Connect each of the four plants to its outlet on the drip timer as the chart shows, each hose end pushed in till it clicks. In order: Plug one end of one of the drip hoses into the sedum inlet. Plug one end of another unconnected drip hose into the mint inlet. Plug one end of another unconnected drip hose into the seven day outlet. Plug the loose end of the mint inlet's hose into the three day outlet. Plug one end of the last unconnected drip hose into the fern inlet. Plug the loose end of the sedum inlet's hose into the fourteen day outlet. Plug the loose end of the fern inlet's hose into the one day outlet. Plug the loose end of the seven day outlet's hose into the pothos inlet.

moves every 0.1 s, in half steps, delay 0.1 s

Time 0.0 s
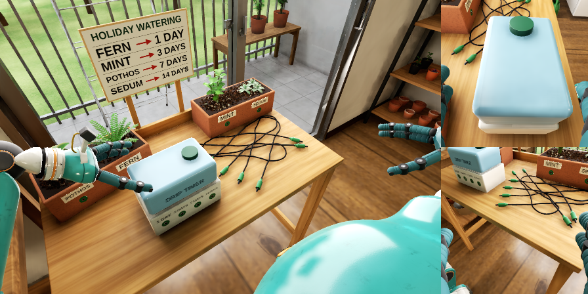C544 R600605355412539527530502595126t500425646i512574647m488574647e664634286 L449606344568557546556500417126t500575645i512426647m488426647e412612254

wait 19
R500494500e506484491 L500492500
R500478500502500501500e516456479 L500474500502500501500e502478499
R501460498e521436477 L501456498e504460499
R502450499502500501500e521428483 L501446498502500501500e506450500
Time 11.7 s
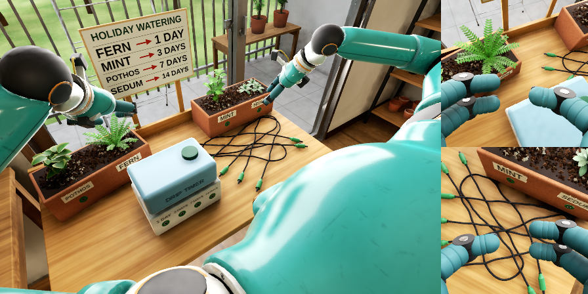C544 R536604414453583529547496588027t500477629i512521630m488521630e638569390 L440578355490574566599500515026t500522629i512479630m488479630e411569260

R564576508480496465500
R562576507479494463500
R559574505479494463500
R553570503478496464500
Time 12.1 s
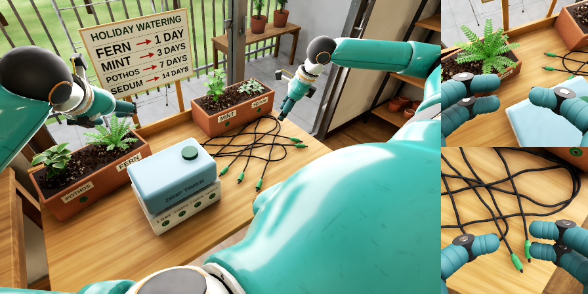C544 R550621415474595516544496590027t500477629i512521630m488521630e638571390 L440579355489574566599500515026t500522629i512479630m488479630e411569260

R548566500480496465500
R536556500484496470500
R524544499489498481500
R512524500495500490500
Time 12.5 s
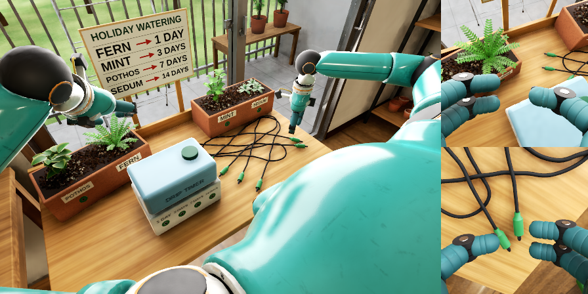C544 R562638416502600499539500592027t500477629i512521630m488521630e632578393 L440579355489574566599500515026t500522629i512479630m488479630e411569260

R504508501
hold
hold
R503530499501498503500e504504498
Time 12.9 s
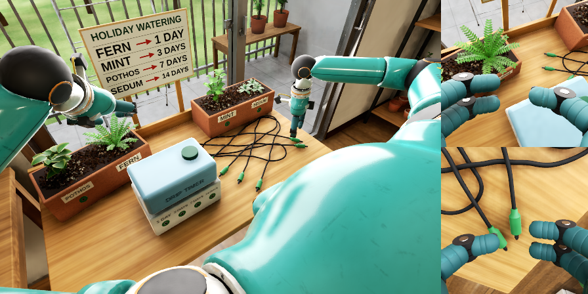C544 R564641416507600497539500592027t500477629i512521630m488521630e631579393 L440578355489574566599500515026t500522629i512479630m488479630e411569260

R506556499501496503500
R504556501501496503500
R502540501
R500524500
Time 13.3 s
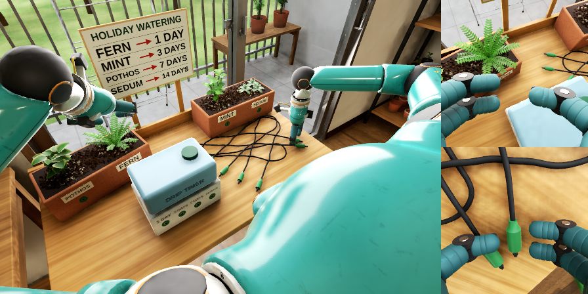C544 R565651416505600497537500593027t500477629i512521630m488521630e632582393 L440578355489574566599500515026t500522629i512479630m488479630e411569260

R500508500
hold
hold
hold
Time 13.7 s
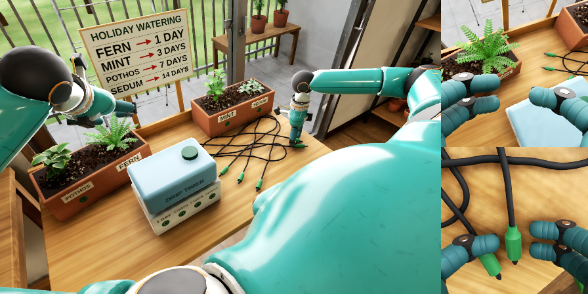C544 R565652416505600497537501593027t500477629i512521630m488521630e632584392 L440579355489574566599500515026t500522629i512479630m488479630e411569260

R500504500t500505500i500495500m500495500
R498506499
Ri500495500m500495500
Rt500503500i500495500m500495500
Ri500496500m500495500
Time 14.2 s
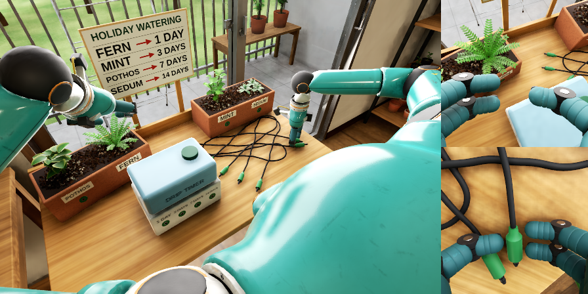C544 R564653416505600497537501593018t500482629i512517630m488517630e632584392 L440579355489574566599500515026t500522629i512479630m488479630e411569260

Rt500503500i500496500m500495500
Rt500503500i500496500m500495500
Rt500501501i500496501m500499500
Rt500499501i500498501m500501500
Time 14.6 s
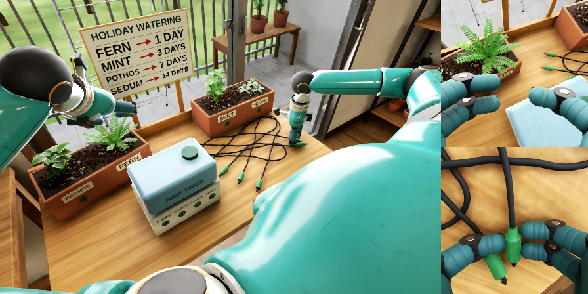C544 R564653416505600497537501593012t500483629i512513630m488512631e632584392 L440579355489574566599500515026t500522629i512479630m488479630e411569260

Rt500506497i500496498m500494497
R500504500t500513493i500491495m500489494
Rt500517489i500487492m500485492
Rt500515491
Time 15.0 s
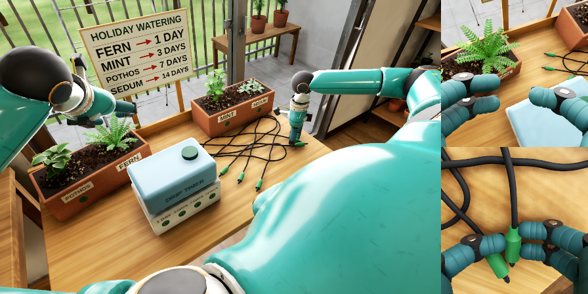C544 R564653416505600497537501593008t500485628i512510630m488511630e632584392 L440579355490574566599500515026t500522629i512479630m488479630e411569260

hold
Rt500511494i500492496m500487493
Rt500510496i500493497m500488494
R500502500502502501500
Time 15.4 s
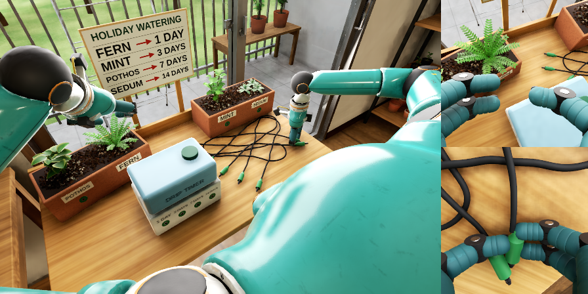C544 R564653416505600497537501593004t500488627i512507628m488511631e631584392 L440578355489574566599500515026t500522629i512479630m488479630e411569260

hold
R502502501500500500500t500512494i500491495m500486493
Rt500513493i500490494m500485492
R499502502t500514492i500489494m500484492
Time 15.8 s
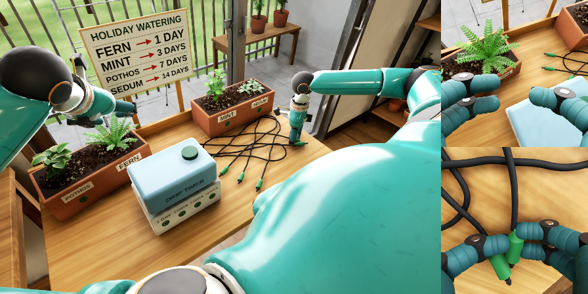C544 R564653416505600498538500593004t500488628i512508629m488511631e632584392 L440578355489574566599500515026t500522629i512479630m488479630e411569260

Rm500484491
hold
hold
R500502500
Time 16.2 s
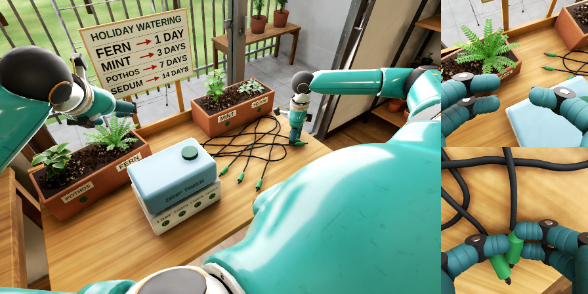C544 R564653416505600498537500593004t500488627i512507629m488511631e632584392 L440579355489574566599500515026t500522629i512479630m488479630e411569260

hold
hold
hold
hold
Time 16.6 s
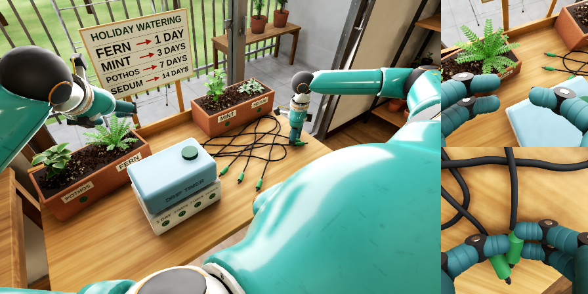C544 R564653416505600498537500593004t500488627i512507629m488511631e632584392 L440579355489574566599500515026t500522629i512479630m488479630e411569260

R498480506501492503500
R495460511501478506500
R491460521503452509500
R490472527505426515500t500511494i500493495m500486492
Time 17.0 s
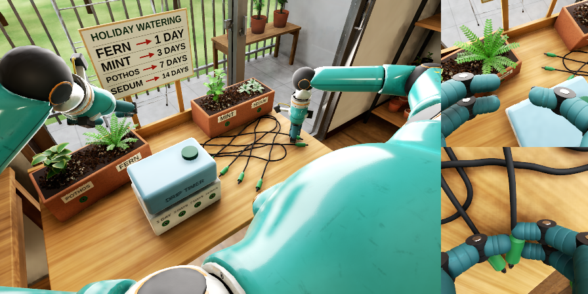C544 R564649417503600498530501595002t500489627i512505629m488511631e632582392 L440579355489574566599500515026t500522629i512479630m488479630e411569260

R488480530506414516500
R487484527510414514500t500512493i500492494m500484491
R485486526512412510500t500514492i500491494m500483491
R483486527513410509500
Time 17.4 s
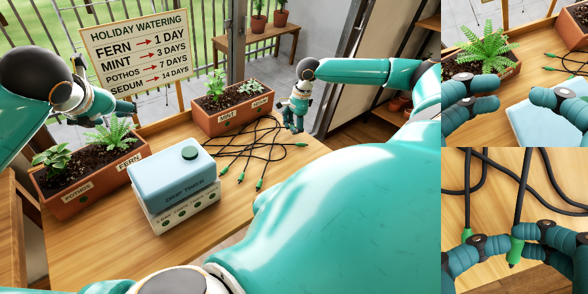C544 R561644423493600502472496596002t500489627i512505629m488511632e634579392 L440578355489574566599500515026t500522629i512479630m488479630e411569260

R478488526514410507500m500483490e491494506
R476492525515412503500i500490494e485496509
R475498527516412498500t500512493i500491495m500483491
R473502527517410496500t500514492i500490494m500482490
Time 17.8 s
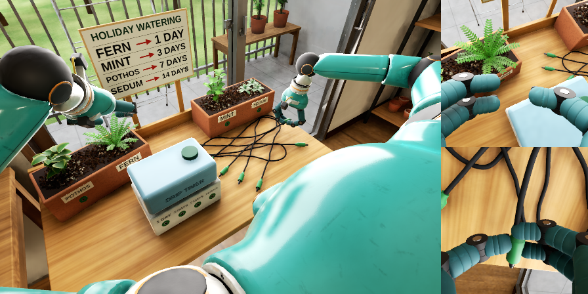C544 R557641428487599506419486557002t500489627i512505629m488512632e632578393 L440578355489574566599500515026t500522629i512479630m488479630e411569260

R468506527516410494500
R468506527517412492500i500490493
R466508526514412490500
R465508525513414487500
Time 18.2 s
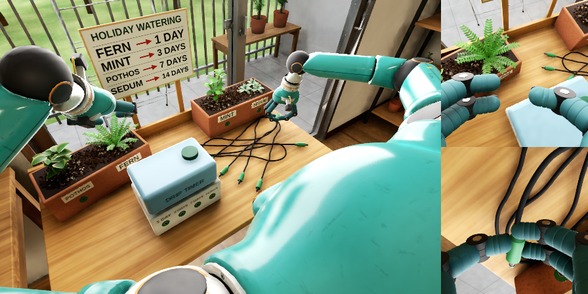C544 R550642434487599509401487492002t500489628i512505630m488512632e625581396 L440579355489574566599500515026t500522629i512479630m488479630e411569260

R465512525510422488500
R470516524509436489500
R481512514505464492500t500513492i500491494m500483490
R494504506502488497500m500482490
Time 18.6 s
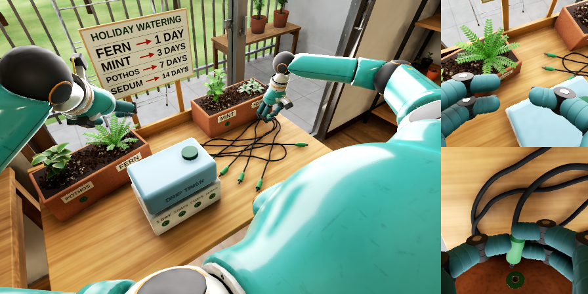C544 R543645440491599510421499439002t500489628i512505630m488512632e615584400 L440579355489574566599500515026t500522629i512479630m488479630e411569260

Rt500511494i500493495m500485492
R501500498t500510495i500494496
hold
hold
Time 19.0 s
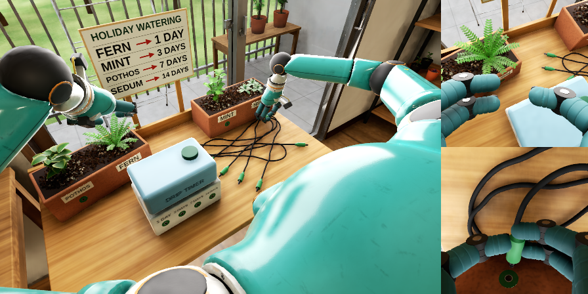C544 R542645441492599510424501435002t500489628i512505630m488512632e613584400 L440578355489574566599500515026t500522629i512479630m488479630e411569260

hold
R497494512498496499500
R495488523498494499500
R491494521498496499500
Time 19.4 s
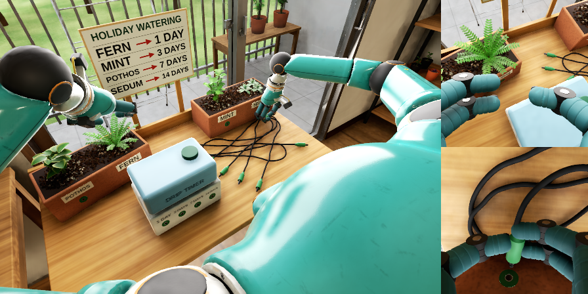C544 R542644442492599510425501434002t500489628i512505630m488512632e613584400 L440578355489574566599500515026t500522629i512479630m488479630e411569260

R493504514
R493508510
R493504510
hold
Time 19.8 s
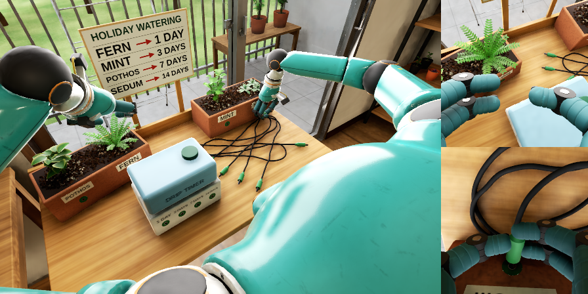C544 R540644445493599509426501433002t500489628i512505630m488512632e609584401 L440579355489574566599500515026t500522629i512479630m488479630e411569260

Rt500512493i500492494m500484491
Rt500513492i500491493m500483490
Rt500514491i500490493m500482490
hold
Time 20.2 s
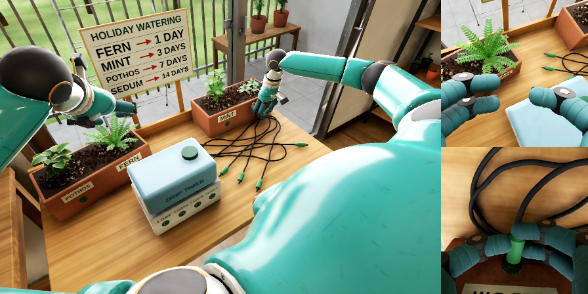C544 R540645446493599509426501433002t500489628i512506630m488512632e608584401 L440578355489574566599500515026t500522629i512479630m488479630e411569260

hold
R489500517497498498500
R483500530495496497500
R483498527
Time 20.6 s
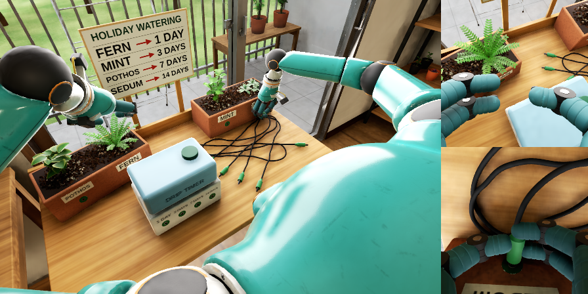C544 R539645446493599508426501432002t500490628i512506630m488512632e606584401 L441578355489574566599500515026t500522629i512479630m488479630e411569260

hold
R496500502500500500500
R503500492
R503500492
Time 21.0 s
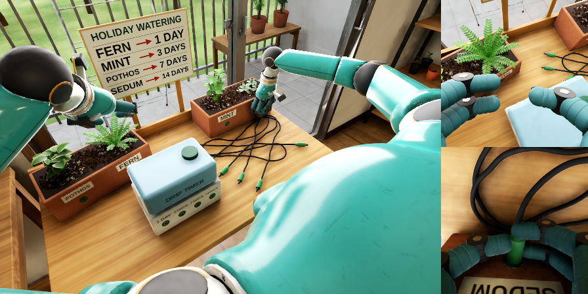C544 R538644448494600507427500431002t500489628i512505630m488512632e603584402 L441578355489574566599500515026t500522629i512479630m488479630e411569260

hold
R500500493
hold
hold
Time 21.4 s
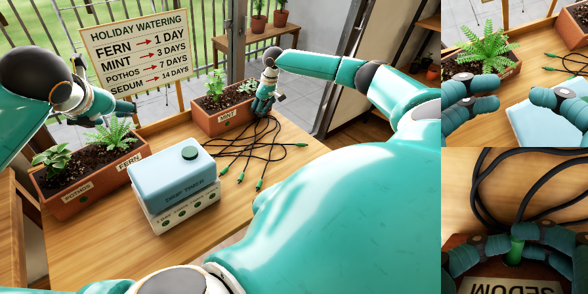C544 R538644448494600507427500432002t500489628i512505630m488512632e604584402 L440579355489574566599500515026t500522629i512479630m488479630e411569260

R499502497t500508495i500496496m500488493
R499500502t500497500i500507499m500500496
R501500503t500490502i500515501m500508498
Rt500488502m500510498
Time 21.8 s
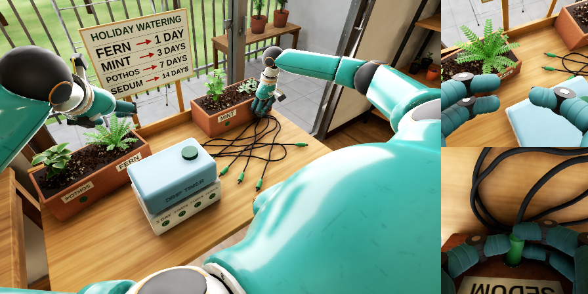C544 R538644448494600506427500432006t500488628i512508629m488513632e604584402 L440579355489574566599500515026t500522629i512479630m488479630e411569260

R502500501t500490502i500515502m500509499
Rt500496501i500511501m500505500
Rt500499500i500503500m500501500
Ri500499500
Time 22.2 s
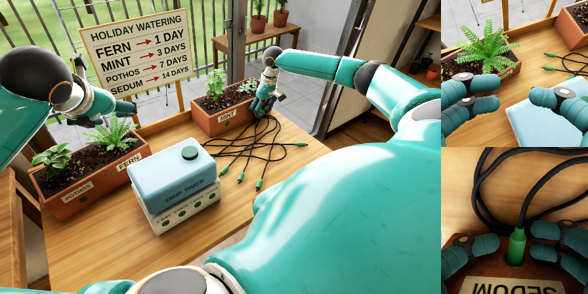C544 R539644449494600506427500432029t500477630i512524631m488522630e604584402 L440578355489574566599500515026t500522629i512479630m488479630e411569260

R500498500i500497500
R499482490502500501500
R495464478502496504500e522478500
R479462463513480513500
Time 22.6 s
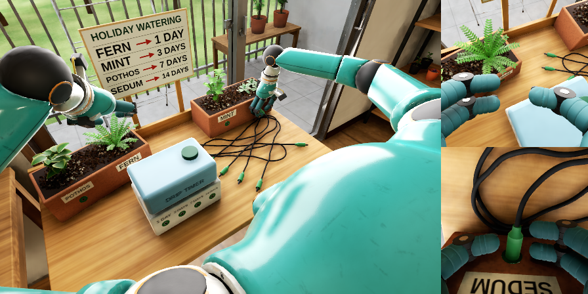C544 R538642447494600507427500431027t500477629i512521631m488521630e605584402 L440579355490574566599500515026t500522629i512479630m488479630e411569260

R462470449526462522500
R450484437536448526500
R444490432540442523500
R437496428541438515500
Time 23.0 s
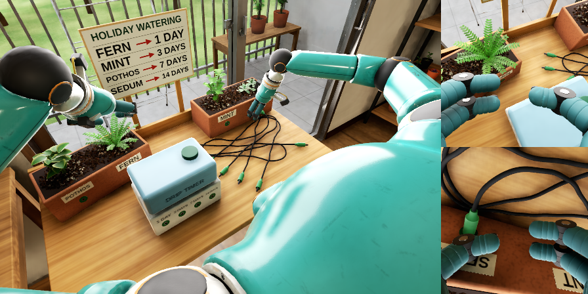C544 R531636438477595520446505416027t500477630i512521631m488521630e615581400 L440579355490574566599500515026t500522629i512479630m488479630e411569260

R434496429539434506500
R433500428534434496500
R432502429529436485500
R429504430520436477500
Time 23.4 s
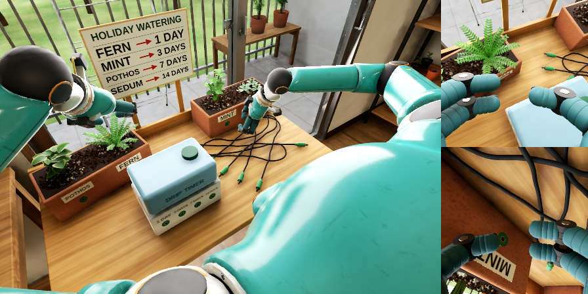C544 R515636420459586531497532405027t500477630i512521631m488521630e616584399 L440578355489574566599500515026t500522629i512479630m488479630e411569260

R429504430512434470500
R428504431501436465500
R428504434492440461500
R433504437485442461500
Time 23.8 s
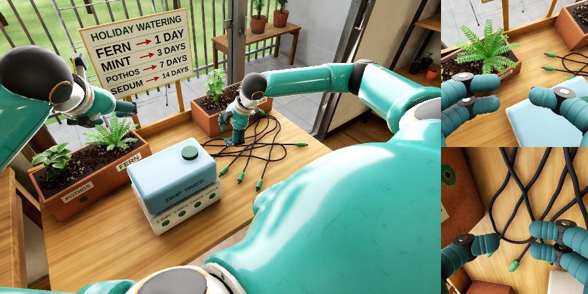C544 R500637404468593519548533419027t500477630i512521631m488521630e596584403 L440578355489574566599501515026t500522629i512479630m488479630e411569260

R441504445479446463500
R453506455477454469500
R465510465479464477500
R481508481487478487500
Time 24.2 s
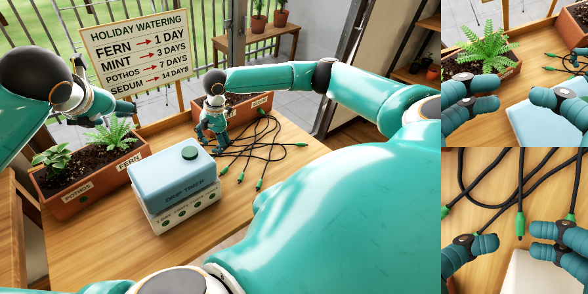C544 R489638393491600497580505441027t500477630i512521631m488521630e571582401 L440579355489574566599500515026t500522629i512479630m488479630e411569260

hold
hold
hold
R504536501501516498500
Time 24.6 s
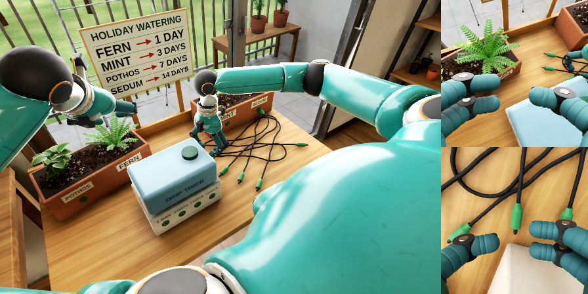C544 R488639391496600493584500446027t500477630i512521631m488521630e565582399 L440578355489574566599500515026t500522629i512479630m488479630e411569260

R508568498501528498500
R507566497501520498500
R501542498502508501500
R500522500502502501500
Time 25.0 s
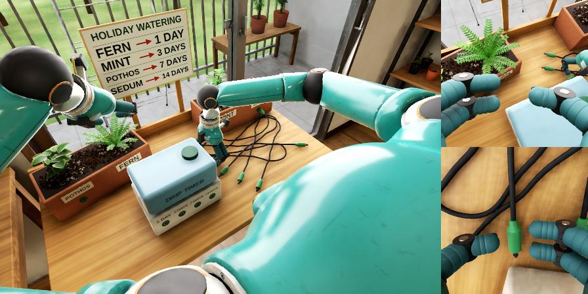C544 R489650391496600494576500435027t500477630i512521631m488521630e566587398 L440579355489574566599500515026t500522629i512479630m488479630e411569260

hold
hold
R500500500t500501500
Rt500504500i500496500m500496500
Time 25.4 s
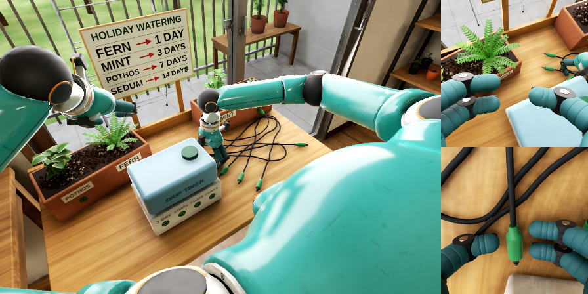C544 R489652391495600495576500435027t500477630i512521631m488521630e566589398 L440578355489574566599500515026t500522629i512479630m488479630e411569260

R500502500i500495500
R500504500501500498500t500504500i500495500m500495500
Rt500504500i500495500m500495500
R501504498i500495500m500495500
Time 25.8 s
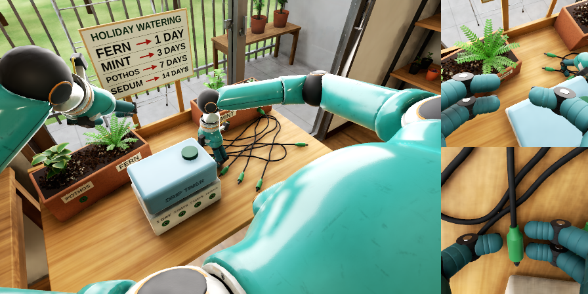C544 R489652391496600496576500435019t500481630i512517630m488517630e566589398 L440578355489574566599500515026t500522629i512479630m488479630e411569260

Rt500504499i500495500m500495500
Rt500504499i500495500m500495500
Ri500495500m500495500
Rt500499500i500500501m500500501
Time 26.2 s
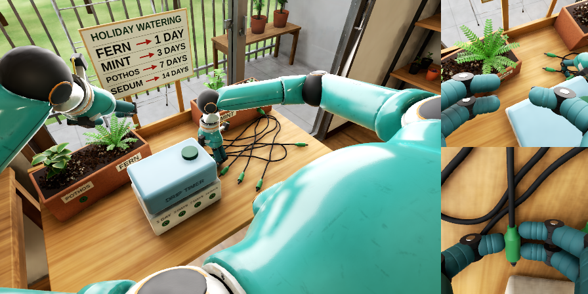C544 R489652391496600496576500435011t500483630i512511630m488512630e566589398 L440579355489574566599500515026t500522629i512479630m488479630e411569260

Rt500506497i500495498m500495498
Rt500513493i500491495m500490495
Rt500517490i500487493m500487492
Rt500516490m500487492
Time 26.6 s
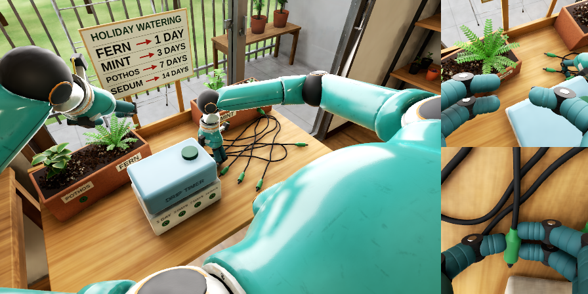C544 R489653391496600496576500435007t500486629i512509630m488510630e566589398 L440579355490574566599500515026t500522629i512479630m488479630e411569260

Ri500488494
Rt500514492i500490495m500488494
Rt500512493i500491495m500489494
Rt500511494i500493496m500490495
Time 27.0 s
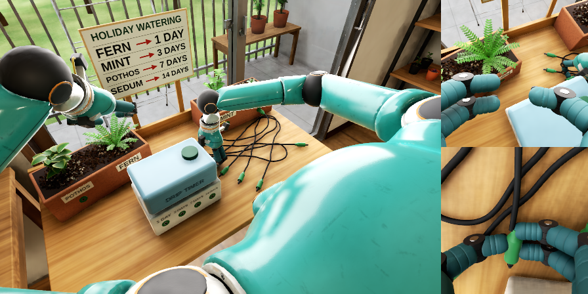C544 R489653391496600496576500435005t500487628i512507629m488510630e566589398 L440579355489574566599500515026t500522629i512479630m488479630e411569260

Rt500512493i500491495m500489494
Rt500512494i500492496m500489495
Rt500513493i500491495m500488494
Rt500512494i500492496m500489495
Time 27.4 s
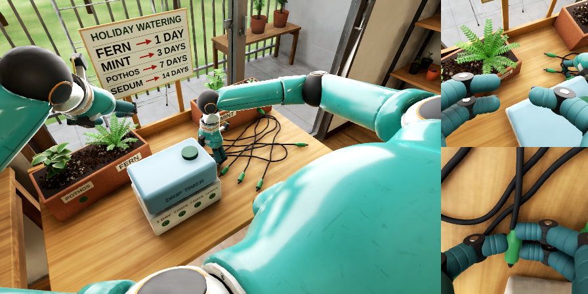C544 R489653391496600496576500435005t500487628i512507629m488510630e566589398 L440578355489574566599500515026t500522629i512479630m488479630e411569260

Rt500514492i500490495m500487493
Rt500515491i500489494m500486492
Rt500516490i500488493
Rm500485492
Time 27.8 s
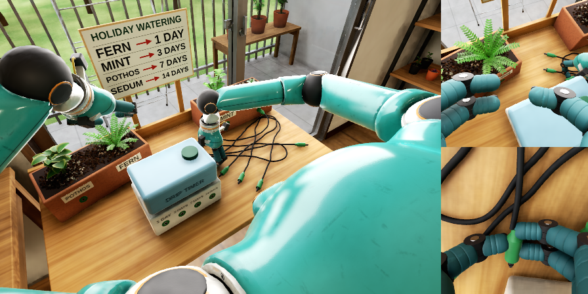C544 R489653391496600496576500435004t500487629i512507630m488510631e566589398 L440579355489574566599500515026t500522629i512479630m488479630e411569260

hold
hold
hold
hold
hold
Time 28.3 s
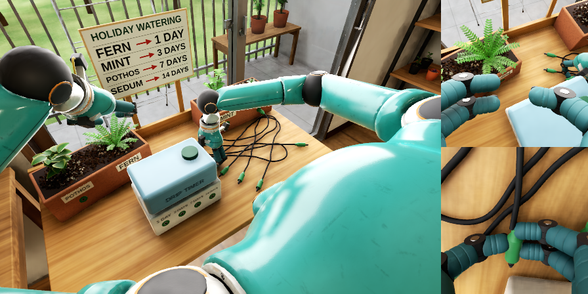C544 R489653391496600496576500435004t500487629i512507629m488510631e566589398 L440579355489574566599500515026t500522629i512479630m488479630e411569260

hold
R505484508501510503500t500513492i500490494m500487493
R511468519502526508500t500515491i500489494m500486492
R522474536504552517500t500514491i500490494
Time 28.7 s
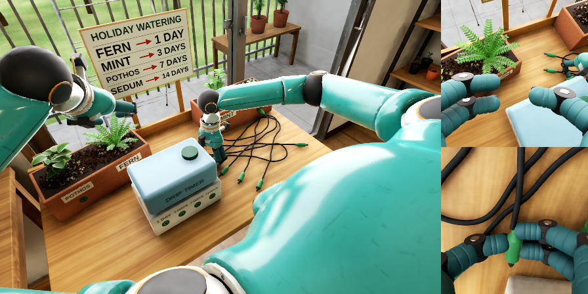C544 R489652391495600496574501433004t500487629i512507630m488510631e567589398 L440579355490574566599500515026t500522629i512479630m488479630e411569260

R533494548502574523500t500511494i500492496m500489494
R539496557495586526500e592508512
R541488558485590526500t500512493i500491495m500488494
R541484558477590521500t500512493i500492495
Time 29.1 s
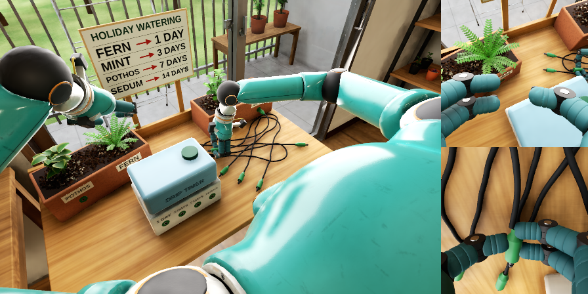C544 R495648401478598502532509406004t500487629i512507630m488510631e583589401 L440579355490574566599500515026t500522629i512479630m488479630e411569260

R542486556470586516500t500513492i500490494m500487493
R543486552464584512500t500512493i500491495
R543488547458582506500
R532496542457572500500i500492495m500488494
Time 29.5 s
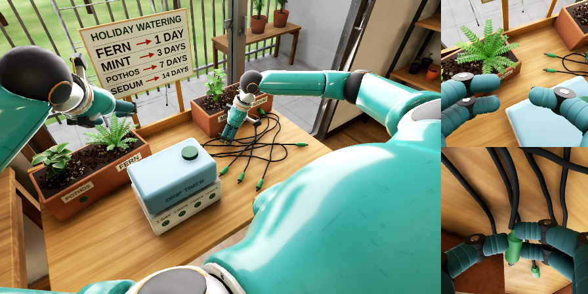C544 R504645413466594500468488406004t500487629i512507630m488510631e598591401 L440578355490574566599500515026t500522629i512479630m488479630e411569260

R519504534462558497500t500513492i500490494m500487493
R510504518476534496500i500491494
Rt500512493i500492495m500488494
R500500500500502500500
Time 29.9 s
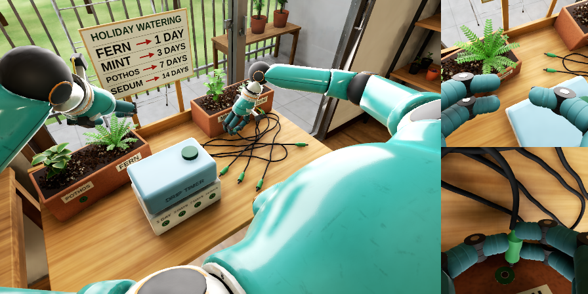C544 R509644420465593490432467434004t500487629i512507630m488511631e600592401 L440579355489574566599500515026t500522629i512479630m488479630e411569260

hold
hold
hold
hold
R502496508503500502500i500491495m500487493
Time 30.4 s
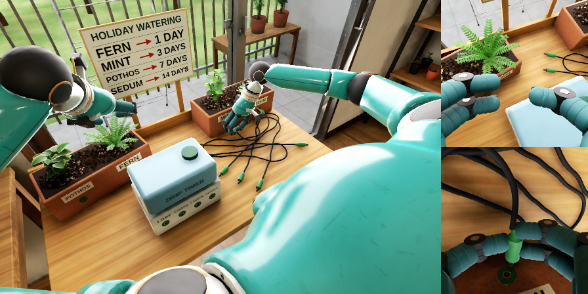C544 R509644420465593490432467435004t500487629i512507630m488511631e600592401 L440578355489574566599500515026t500522629i512479630m488479630e411569260

R501494517505500503500i500492495m500488493
R496500517
R492506512
R491506511
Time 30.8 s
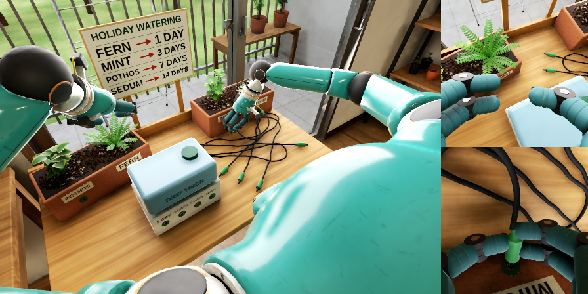C544 R508644422463593492432467434004t500487629i512507630m488511631e600591401 L440578355489574566599500515026t500522629i512479630m488479630e411569260

R492502509i500491495
R496500507i500492495
Ri500491495
Rt500514492i500490494m500486493
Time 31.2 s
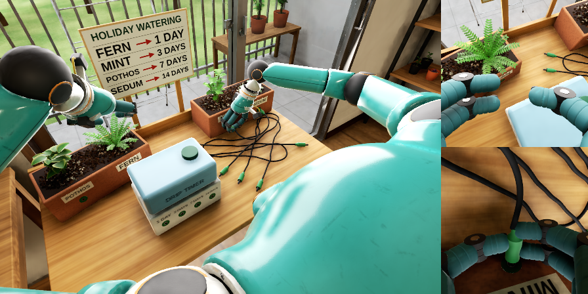C544 R507644424463593492432467434004t500487629i512507630m488511631e598592401 L440578355489574566599500515026t500522629i512479630m488479630e411569260

R499500502t500515490i500488492m500485491
R498500503t500516490
R490500515498500499500
R483500527497500498500
